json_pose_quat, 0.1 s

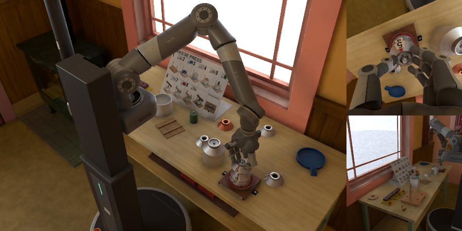R 292 -445 154, 2 4 -100, 38 92 4, 36, tips 0 -29 175, 30 22 177, 0 30 178, -30 22 177. Base. Camera -569 -915 1219, 54 55 -64, 68 -73 -5
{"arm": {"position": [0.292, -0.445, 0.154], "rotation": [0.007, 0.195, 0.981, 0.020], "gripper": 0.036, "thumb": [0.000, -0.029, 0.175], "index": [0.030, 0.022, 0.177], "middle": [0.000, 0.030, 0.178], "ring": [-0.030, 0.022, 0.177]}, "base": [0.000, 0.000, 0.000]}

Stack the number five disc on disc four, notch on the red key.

{"arm": {"position": [0.292, -0.445, 0.127], "gripper": 0.022, "thumb": [0.000, -0.022, 0.173], "middle": [0.000, 0.019, 0.176], "ring": [-0.030, 0.021, 0.177]}}
